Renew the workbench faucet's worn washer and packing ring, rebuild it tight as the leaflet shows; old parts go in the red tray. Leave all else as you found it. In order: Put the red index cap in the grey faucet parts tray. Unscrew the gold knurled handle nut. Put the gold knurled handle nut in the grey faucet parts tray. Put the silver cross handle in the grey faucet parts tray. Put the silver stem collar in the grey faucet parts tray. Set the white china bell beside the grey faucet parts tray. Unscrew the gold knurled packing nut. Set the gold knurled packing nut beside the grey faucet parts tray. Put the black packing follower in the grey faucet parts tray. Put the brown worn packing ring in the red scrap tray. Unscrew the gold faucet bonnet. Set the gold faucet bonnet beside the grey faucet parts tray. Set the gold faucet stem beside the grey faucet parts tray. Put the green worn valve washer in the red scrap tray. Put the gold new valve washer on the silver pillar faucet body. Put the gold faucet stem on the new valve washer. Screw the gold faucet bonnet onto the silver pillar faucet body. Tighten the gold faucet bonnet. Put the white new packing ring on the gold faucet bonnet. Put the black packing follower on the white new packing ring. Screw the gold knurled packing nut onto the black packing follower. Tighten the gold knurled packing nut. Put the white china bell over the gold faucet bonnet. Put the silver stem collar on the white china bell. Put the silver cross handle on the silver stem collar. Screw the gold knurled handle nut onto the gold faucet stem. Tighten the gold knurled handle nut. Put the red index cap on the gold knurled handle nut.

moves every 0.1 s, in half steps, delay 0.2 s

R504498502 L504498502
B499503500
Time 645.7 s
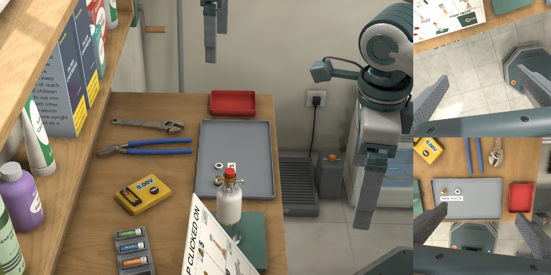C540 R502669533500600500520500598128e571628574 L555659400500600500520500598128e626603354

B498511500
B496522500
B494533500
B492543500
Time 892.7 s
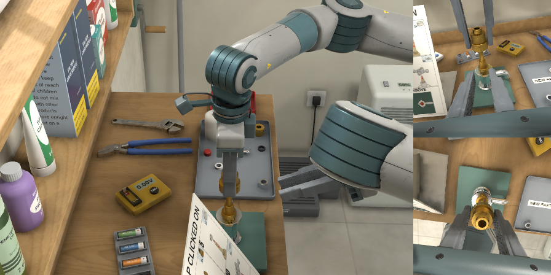C540 R507698446500600501505499600042e566640505 L532700444409542504504500600026e547625389

R504512500
R504512500
R502512500
R502512500
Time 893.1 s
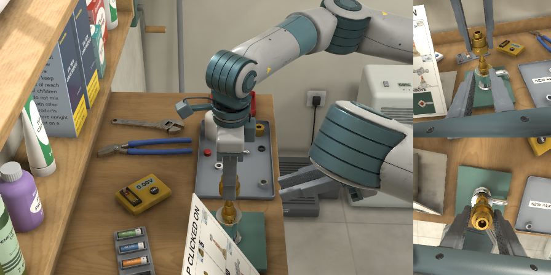C540 R507701446500600501505499600042e566641506 L532700444409542504504500600026e547625389

R504512500
R504512500e500504500
R504510500
R502510500
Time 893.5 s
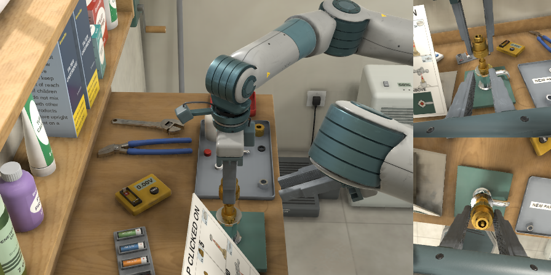C540 R507703446500600501505499600042e566643506 L532700444409542504504500600026e547625389

R502510500498500502500
R502512500
R502512500
R502512500500500500500
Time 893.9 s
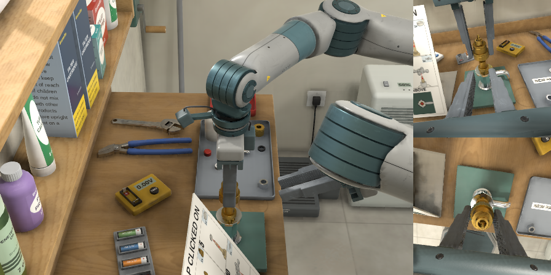C540 R507706446500600500504500600042e566643507 L532700444409542504504500600026e547624389

R504510500
R504510500
R504512500
R502512500
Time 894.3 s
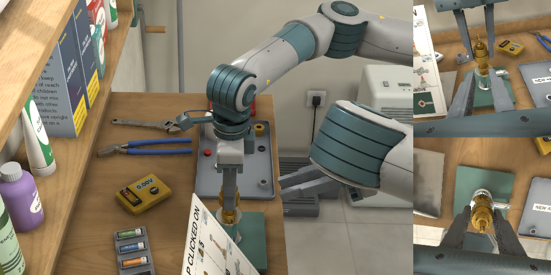C540 R507708446500600500504500600042e566644507 L532700444409542504504500600026e547625389

R502512500
R502512500
R504512500
R504512500
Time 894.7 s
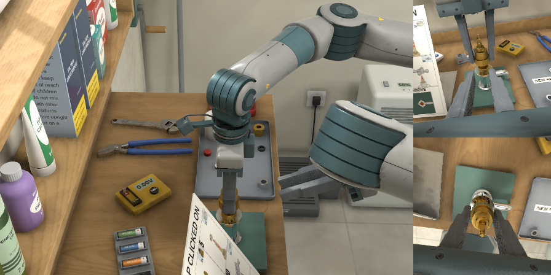C540 R506710446500600500504500600042e566646507 L532700444409542504504500600026e547625389

R502510500
R502510500
R502510500
R502512500
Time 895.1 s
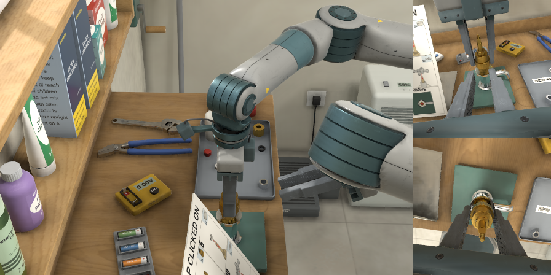C540 R507713446500600500504500600042e565647508 L532700444409542504504500600026e547625389

R502512500
R502510500
hold
hold
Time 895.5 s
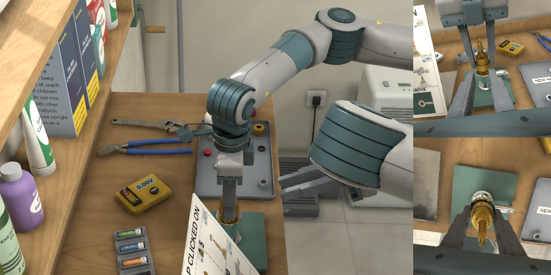C540 R506715446500600500504500600042e565648508 L532700444409542504504500600026e547625389

hold
R502498500500544500500
R502498500500588500500
R502498498500622502500
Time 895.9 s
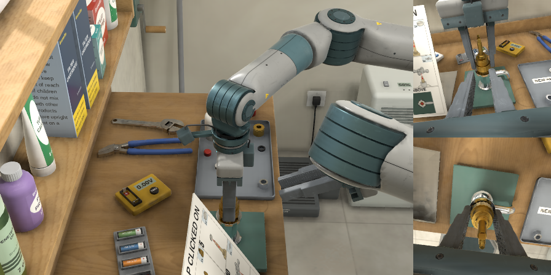C540 R506716446500600500505500600042e565649508 L532700444409542504504500600026e547624389

R502498498500634502500
R502498498500640502500
R502498498500642500500
R502498498500642500500
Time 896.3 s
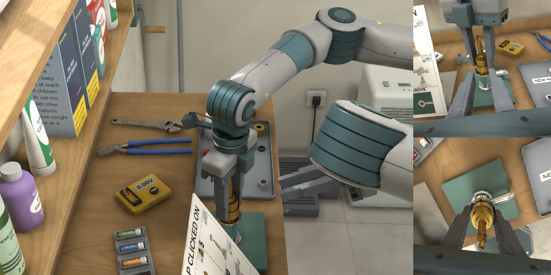C540 R507716446500600500563500577042e565648508 L532700444409542504504500600026e547625389

R502498498500642502500
R502498498500642502500e500488494
R502498498500644502500
R502498498500644502500
